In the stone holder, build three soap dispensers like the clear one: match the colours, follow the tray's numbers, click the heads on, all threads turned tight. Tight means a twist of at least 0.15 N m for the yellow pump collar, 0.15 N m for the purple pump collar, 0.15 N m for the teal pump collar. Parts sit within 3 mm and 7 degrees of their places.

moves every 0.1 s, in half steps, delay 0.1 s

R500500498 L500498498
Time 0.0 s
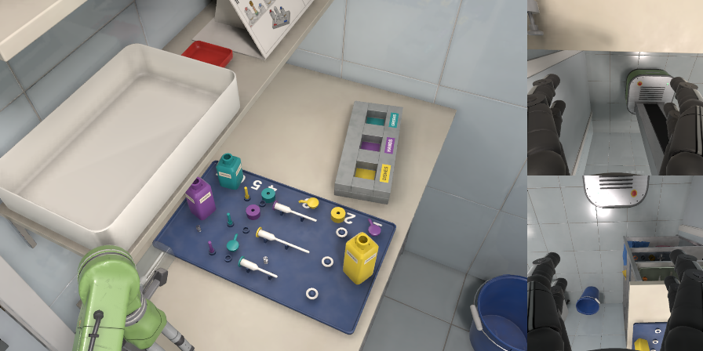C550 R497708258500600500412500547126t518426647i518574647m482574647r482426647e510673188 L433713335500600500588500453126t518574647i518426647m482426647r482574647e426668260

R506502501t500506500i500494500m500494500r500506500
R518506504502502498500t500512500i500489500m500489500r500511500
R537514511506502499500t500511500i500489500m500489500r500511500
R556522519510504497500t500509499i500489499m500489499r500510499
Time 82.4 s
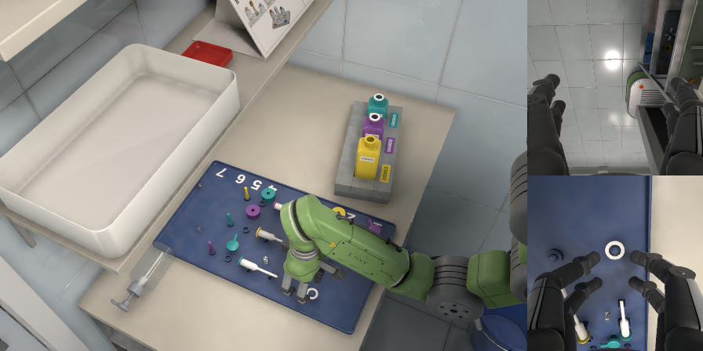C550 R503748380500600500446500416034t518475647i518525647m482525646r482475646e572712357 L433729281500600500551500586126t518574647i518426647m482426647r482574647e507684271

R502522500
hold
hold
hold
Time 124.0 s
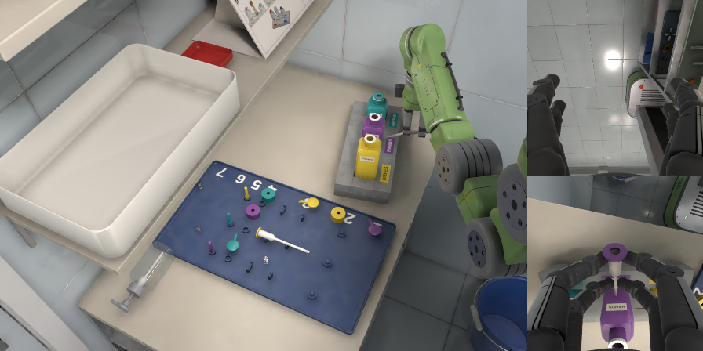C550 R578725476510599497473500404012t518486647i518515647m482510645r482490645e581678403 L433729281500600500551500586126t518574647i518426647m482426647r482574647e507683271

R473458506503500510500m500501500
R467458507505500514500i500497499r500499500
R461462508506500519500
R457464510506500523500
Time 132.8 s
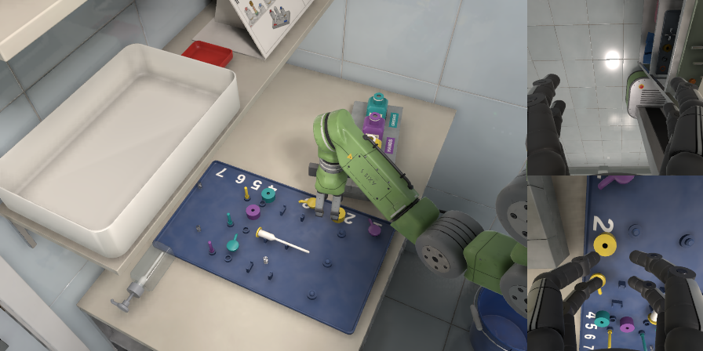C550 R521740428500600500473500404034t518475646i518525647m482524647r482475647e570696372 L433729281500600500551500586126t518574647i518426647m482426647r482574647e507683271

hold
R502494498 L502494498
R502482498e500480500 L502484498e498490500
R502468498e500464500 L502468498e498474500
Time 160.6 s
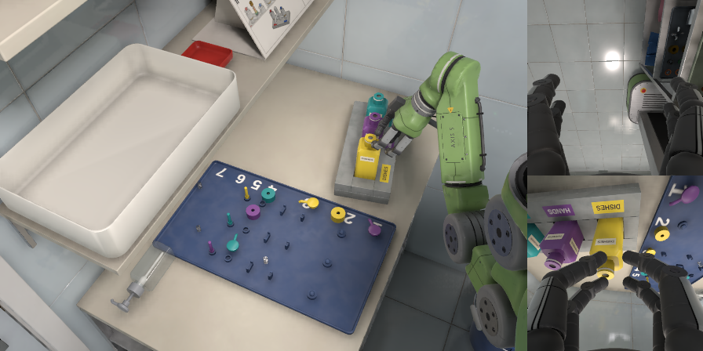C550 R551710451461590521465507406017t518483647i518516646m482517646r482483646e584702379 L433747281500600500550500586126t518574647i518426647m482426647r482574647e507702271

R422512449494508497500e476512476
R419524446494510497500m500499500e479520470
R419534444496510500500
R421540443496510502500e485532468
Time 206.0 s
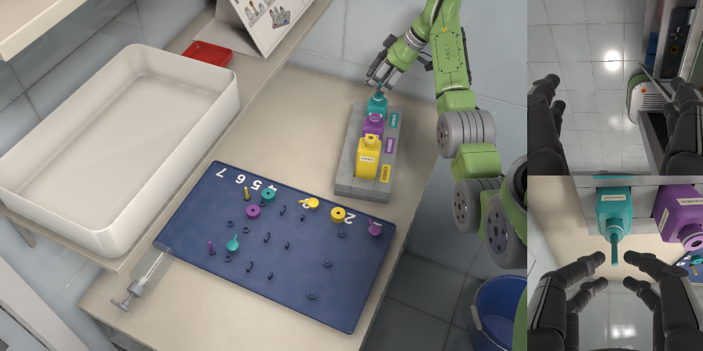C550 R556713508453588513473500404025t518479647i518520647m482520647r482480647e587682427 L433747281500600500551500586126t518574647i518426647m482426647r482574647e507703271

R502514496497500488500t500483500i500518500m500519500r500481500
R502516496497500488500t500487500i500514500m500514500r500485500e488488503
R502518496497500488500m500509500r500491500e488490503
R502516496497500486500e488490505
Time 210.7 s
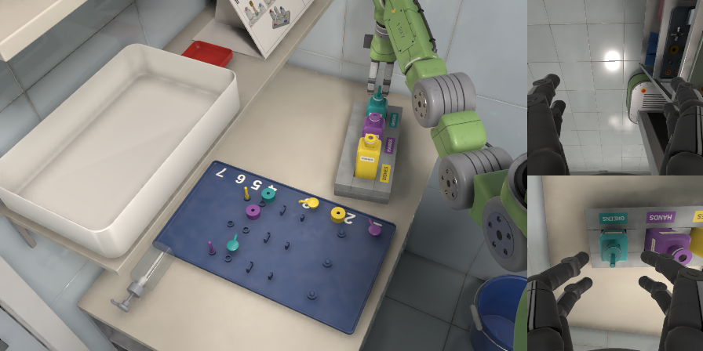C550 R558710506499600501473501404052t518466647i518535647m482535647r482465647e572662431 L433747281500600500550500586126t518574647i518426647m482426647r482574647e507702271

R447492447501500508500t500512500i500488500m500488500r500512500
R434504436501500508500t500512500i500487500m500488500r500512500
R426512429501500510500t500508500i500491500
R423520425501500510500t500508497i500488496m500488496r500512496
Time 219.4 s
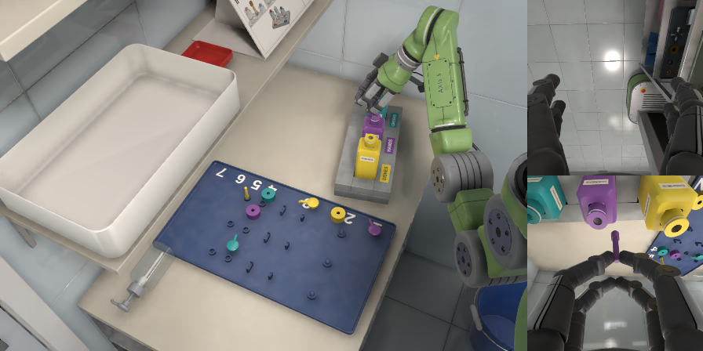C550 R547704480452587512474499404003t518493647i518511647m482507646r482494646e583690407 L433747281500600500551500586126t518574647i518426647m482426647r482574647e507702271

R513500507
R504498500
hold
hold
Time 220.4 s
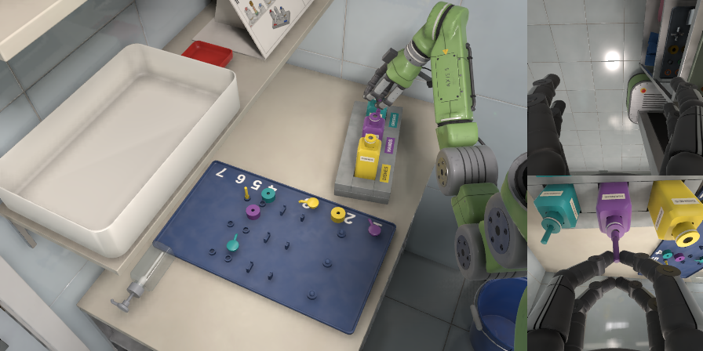C550 R551704483452587513473500404003t518493647i518511647m482507646r482494646e584690409 L433747281500600500551500586126t518574647i518426647m482426647r482574647e507702271

hold
R496502500
R494506499
R494510499
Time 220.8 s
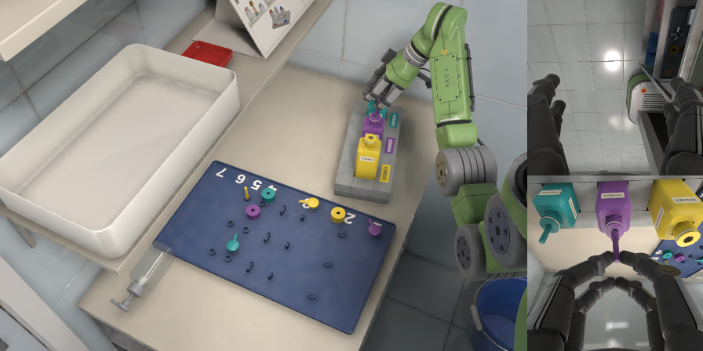C550 R550705483452587513473500404003t518493647i518511647m482507646r482494646e584690409 L433747281500600500551500586126t518574647i518426647m482426647r482574647e507702271

R498510498
hold
hold
hold
R500500498t500504499
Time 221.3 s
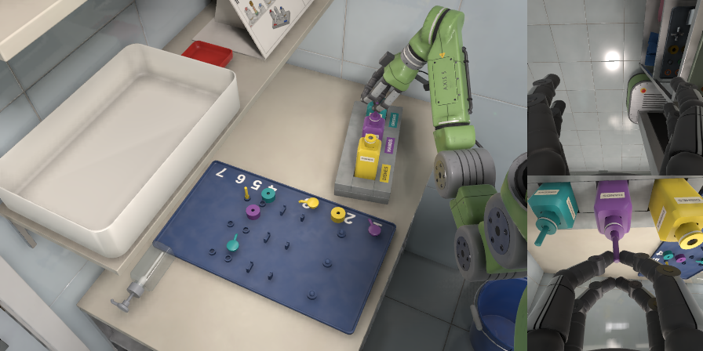C550 R550707483452587513473500404003t518493647i518511647m482507646r482494646e584691409 L433747281500600500551500586126t518574647i518426647m482426647r482574647e507702271

Rt500502500i500496499m500499500r500502500
Rt500500499i500501500m500501500r500499500
Rt500499500
Rt500498500i500502500m500502500r500498500
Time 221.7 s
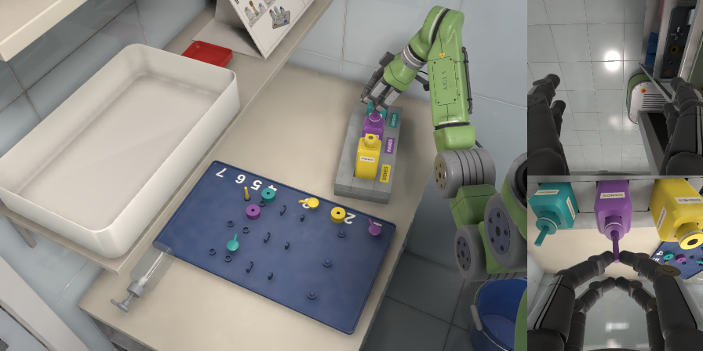C550 R550707484452587513473500404004t518492647i518512647m482507646r482493646e584691409 L433747281500600500551500586126t518574647i518426647m482426647r482574647e507702271

Rt500498500i500502500m500502500r500497500
Rt500497500i500503500m500504500r500496500
Rt500493499i500505499m500506500r500494500
Ri500502499m500506500r500494500
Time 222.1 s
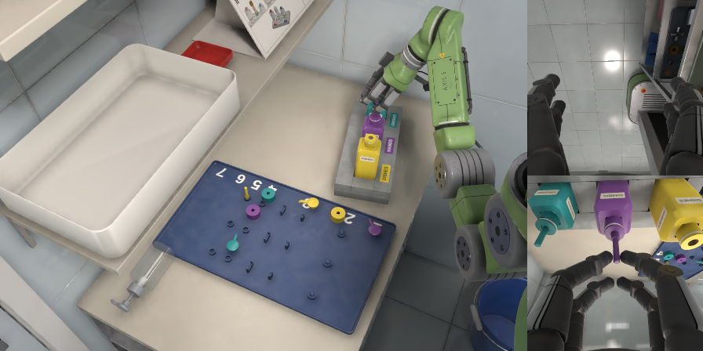C550 R550707484452587513473500404009t518490647i518514647m482510646r482490646e584692409 L433747281500600500551500586126t518574647i518426647m482426647r482574647e507702271

Rt500496500
Rt500499500
R502500496500500498500t500494500i500505500m500507500r500493500
R502506496499500494500t500489500i500511501m500512501r500488501
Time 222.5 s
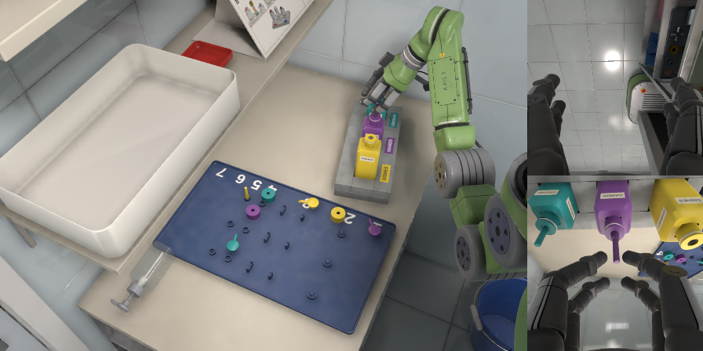C550 R550707484452587513473500404017t518484647i518517646m482516646r482485646e584691409 L433747281500600500551500586126t518574647i518426647m482426647r482574647e507702271

R502512496499500490500t500485500i500516500m500516500r500484500
R502514496497500488500t500483500i500518500m500518500r500482500
R502516496497500488500t500485500i500516500m500516500r500484500
R502516498497500488500
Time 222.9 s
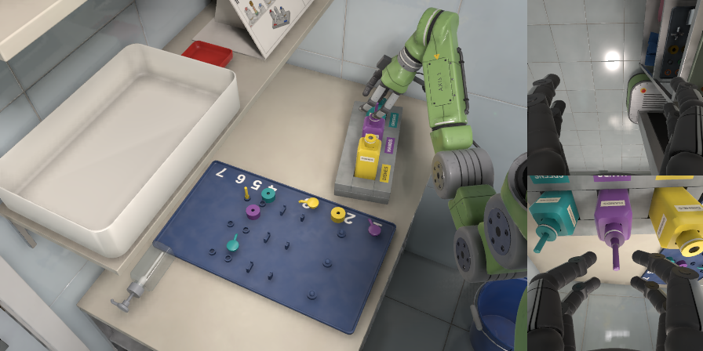C550 R550710483458590512473500404047t518468647i518531647m482531646r482469646e582691409 L433747281500600500551500586126t518574647i518426647m482426647r482574647e507702271

R504518496497500488500
R504516496497500488500
R502518496497500488500
R502516498497500486500
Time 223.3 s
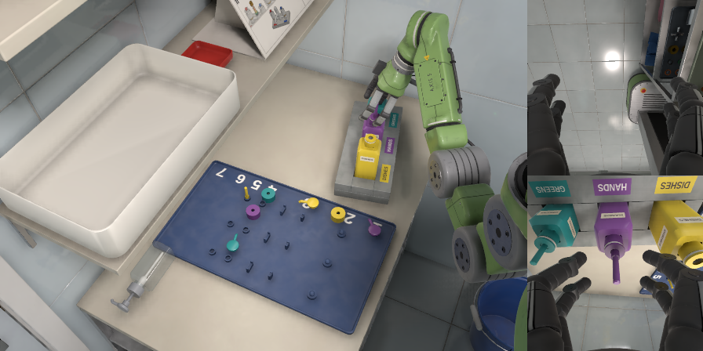C550 R551714483466594509473500404066t518459647i518541647m482541647r482459647e580690409 L433747281500600500551500586126t518574647i518426647m482426647r482574647e507702271

R502516496495500486500
R502516496497500488500
R502518496497500488500
R502518496497500488500
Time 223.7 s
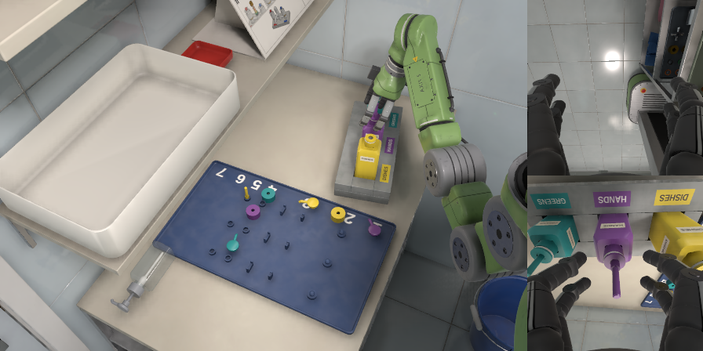C550 R552718483475597507473500404066t518459647i518541647m482541647r482459647e578689409 L433747281500600500551500586126t518574647i518426647m482426647r482574647e507702271

R502520496495500484500
R504528496494500479500
R504536496494500475500
R504542496494500475500
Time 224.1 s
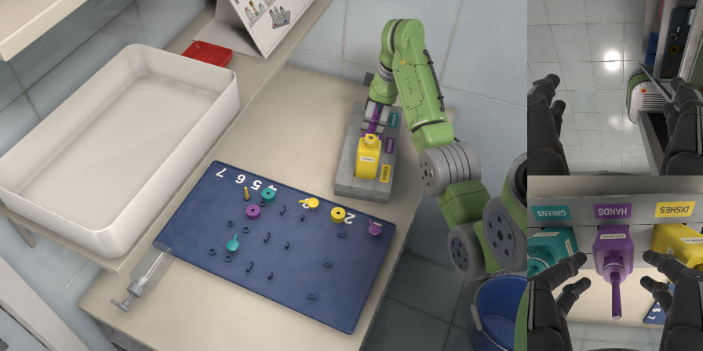C550 R552723483487599503473500404067t518459647i518541647m482541647r482459647e575688410 L433747281500600500551500586126t518574647i518426647m482426647r482574647e507702271

R504538498496500482500
R502532498
R502526496
R501528494
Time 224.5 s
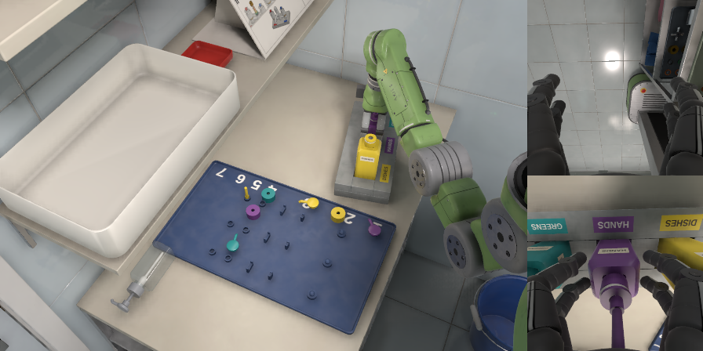C550 R553732483500600500473500404067t518459647i518541647m482541647r482459647e572690410 L433747281500600500551500586126t518574647i518426647m482426647r482574647e507702271

R500532496
R500532498
R500528498
hold
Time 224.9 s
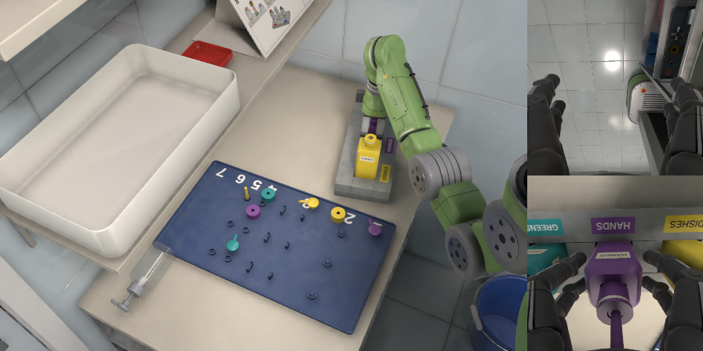C550 R553735482500600501473501404067t518459647i518541647m482541647r482459647e572692410 L433747281500600500550500586126t518574647i518426647m482426647r482574647e507702271

R502516496
R502504496
R502484498
R500458498
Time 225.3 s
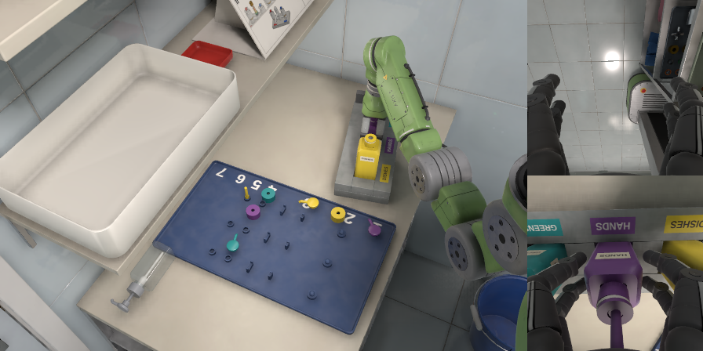C550 R553735482500600500473500404067t518459647i518541647m482541647r482459647e572692410 L433747281500600500551500586126t518574647i518426647m482426647r482574647e507702271

R500436498
R502426496
R503438494
R500458496
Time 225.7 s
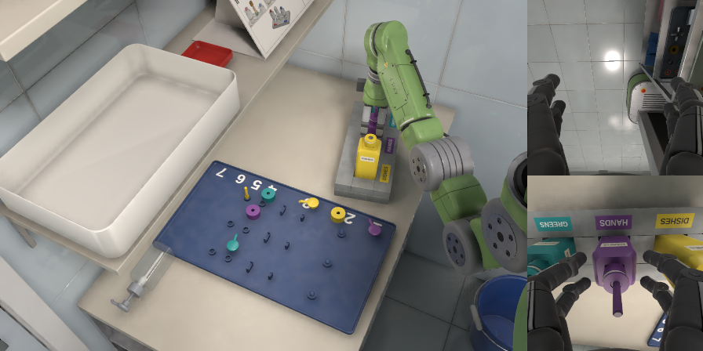C550 R553724483500600500473500404067t518459647i518541647m482541647r482459647e572684411 L433747281500600500551500586126t518574647i518426647m482426647r482574647e507702271

R500478498
R500490498
hold
hold
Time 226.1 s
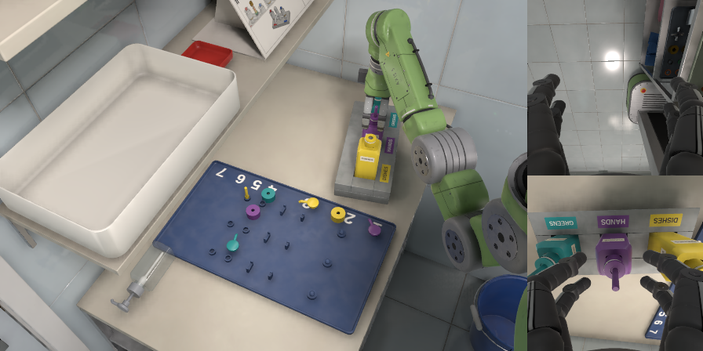C550 R553718482500600500473500404067t518459647i518541647m482541647r482459647e572680411 L433747281500600500550500586126t518574647i518426647m482426647r482574647e507702271

R502496498
R502486498
R500470498
R500450498
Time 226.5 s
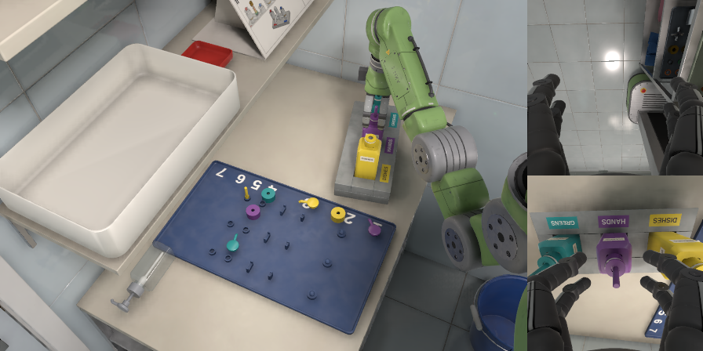C550 R553716482500600500473500404067t518459647i518541647m482541647r482459647e572679411 L433747281500600500551500586126t518574647i518426647m482426647r482574647e507702271

R500440496500500502500
R502450496503500514500
R504472496508500527500
R508490497509500533500e533530487
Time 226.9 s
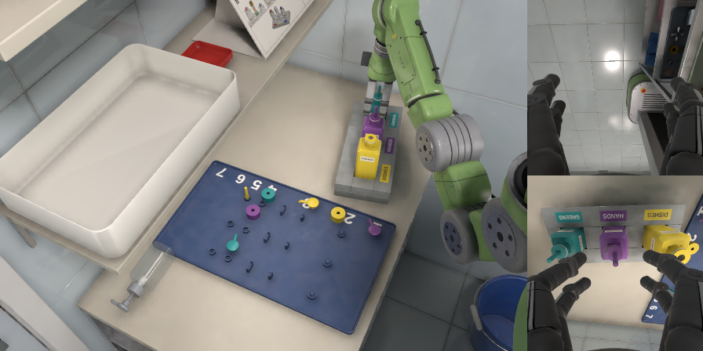C550 R553706482490600503473500404067t518459647i518541647m482541647r482459647e574673411 L433747281500600500551500586126t518574647i518426647m482426647r482574647e507702271

R506496497509500535500e534526479
R504498496509500531500
R502500496508500523500
R500500496505500512500
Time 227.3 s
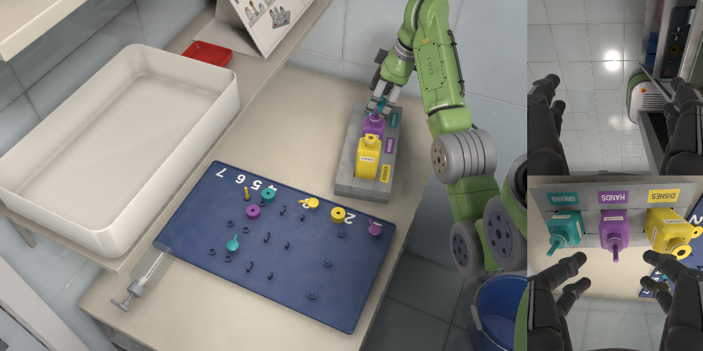C550 R554705482471595508473500404067t518459647i518541647m482541647r482459647e580678408 L433747281500600500550500586126t518574647i518426647m482426647r482574647e507702271

hold
R500498498500500502500
hold
hold
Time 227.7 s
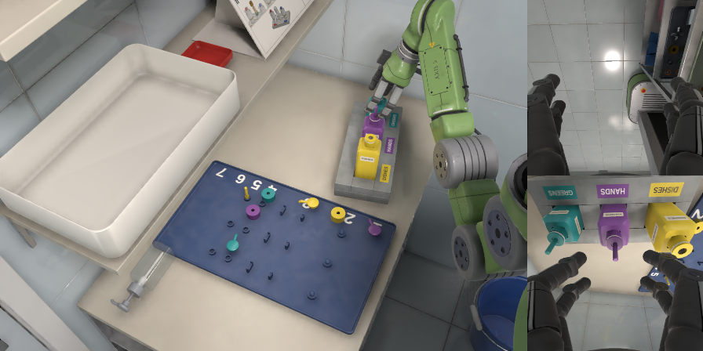C550 R553706482467594509473500404067t518459647i518541647m482541647r482459647e581681407 L433747281500600500551500586126t518574647i518426647m482426647r482574647e507702271

hold
R502488496e500484498 L500490498e498492500
R500472498e500468498 L500474498e498476500
R500456498e498456500 L500458498e498460500
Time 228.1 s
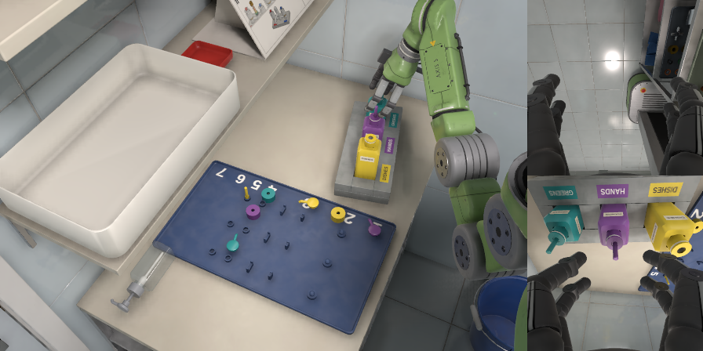C550 R553704482467594509473500404067t518459647i518541647m482541647r482459647e581679407 L433746281500600500550500586126t518574647i518426647m482426647r482574647e507701271

R502448496e498450502 L502450498e498452500
R502442496e500446502 L502444498e498448500
R502444498e498448504 L502446498e498448500
R500448498e498452504 L500450498e498450500
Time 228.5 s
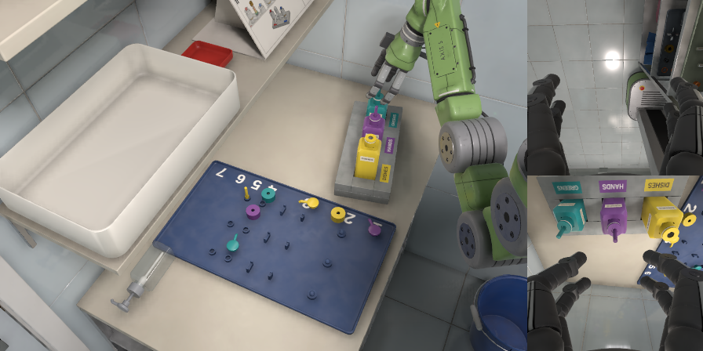C550 R553693482467594509473500404067t518459647i518541647m482541647r482459647e581669407 L433735281500600500551500586126t518574647i518426647m482426647r482574647e507691271

R500458496e498458500 L500460498e498458500
R500474496e498470500 L500474496e500470500
hold
L502498498
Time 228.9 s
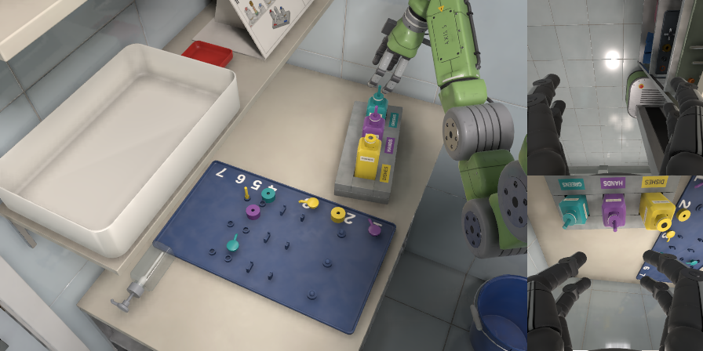C550 R553686482467594509473500404067t518459647i518541647m482541647r482459647e581660407 L433727281500600500551500586126t518574647i518426647m482426647r482574647e507682271

hold
hold
hold
R493502493500502500500t500505500i500496500m500495500r500504500
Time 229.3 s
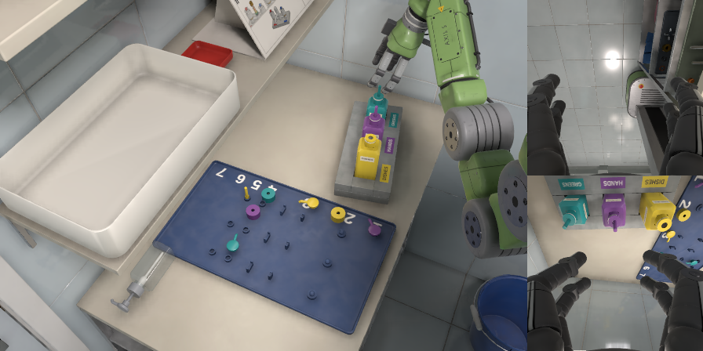C550 R553686482467594509473500404067t518459647i518541647m482541647r482459647e581660407 L433727281500600500551500586126t518574647i518426647m482426647r482574647e507682271

R479510488t500510500i500490500m500490500r500510500
R458522480500506502500t500512500i500488500m500488500r500512500
R440536472502508504500t500512500i500488500m500488500r500512500
R427544465502510504500t500512500i500487500m500488500r500512500
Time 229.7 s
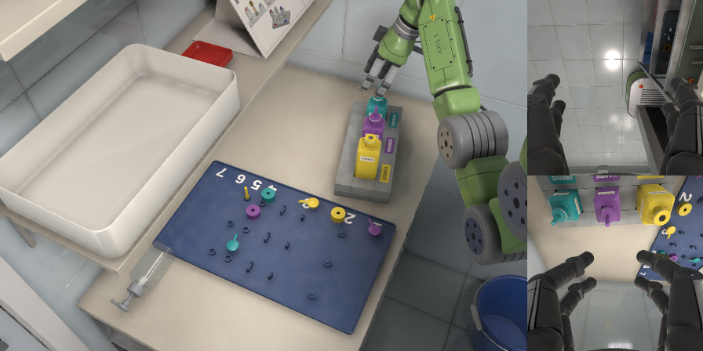C550 R547690480466594510470500405047t518469647i518532647m482531647r482468647e579663405 L433727281500600500550500586126t518574647i518426647m482426647r482574647e507682271

R419548462501512506500t500512500i500487500m500488500r500512500
R415550462501512506500t500503499i500495499m500496499r500504499
R415550462501512506500t500513496i500482494m500482494r500518494
R415550462503512506500t500504500i500496500m500496500r500504500
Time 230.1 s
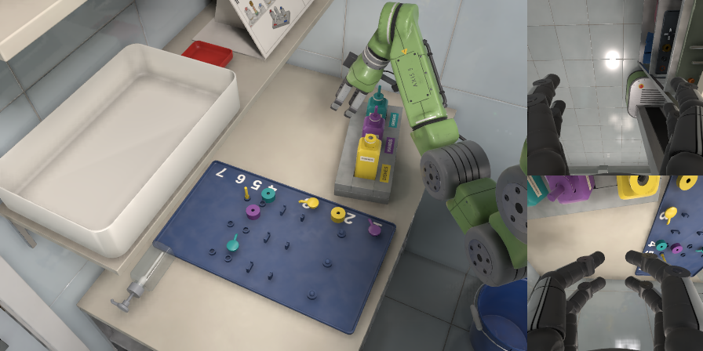C550 R527702471464592515461500408020t518482646i518518646m482518645r482482645e572679397 L433727281500600500551500586126t518574647i518426647m482426647r482574647e507682271

R415550462504510504500t500506499i500491498m500492498r500508498
R417550462502510504500t500514494i500479490m500480491r500520491
R417550462501512506500t500498501i500503501m500503502r500498502
R417550464503512506500m500508504
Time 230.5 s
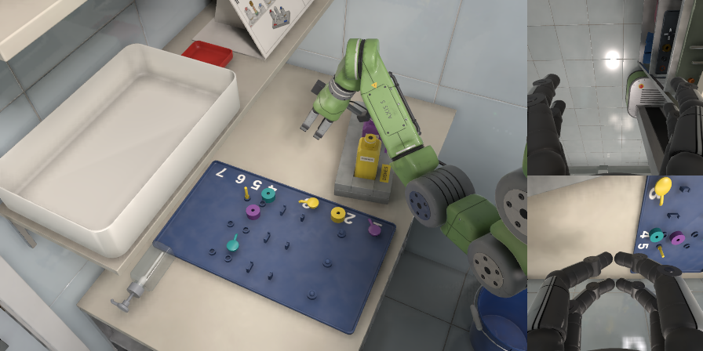C550 R511712465463591519455500411000t518492643i518504641m482506642r482494642e567686392 L433727281500600500551500586126t518574647i518426647m482426647r482574647e507682271

R415552464503512506500
R415550462503512506500
R417550462503512506500i500502501
R417550464504512504500r500499500
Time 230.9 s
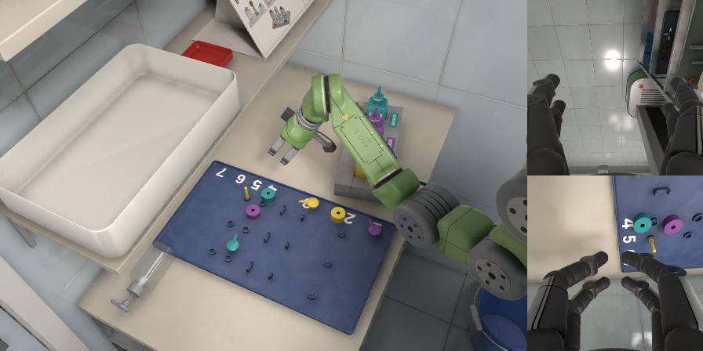C550 R492723457462589524447500415015t518484646i518515646m482516647r482485647e562693386 L433727281500600500551500586126t518574647i518426647m482426647r482574647e507682271

R417550464504512504500
R425546467503510506500
R434540472504508504500
R454528480502506504500
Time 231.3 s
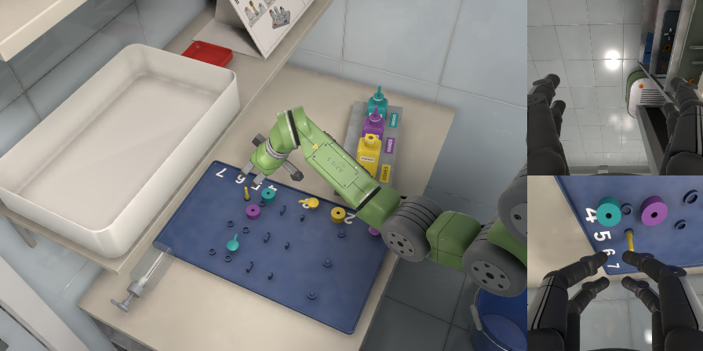C550 R473735449461587530439500420016t518484647i518516647m482516647r482484647e554697381 L433728281500600500551500586126t518574647i518426647m482426647r482574647e507682271

R473514487502504502500e486494497
R490506495
hold
R502500498500500502500
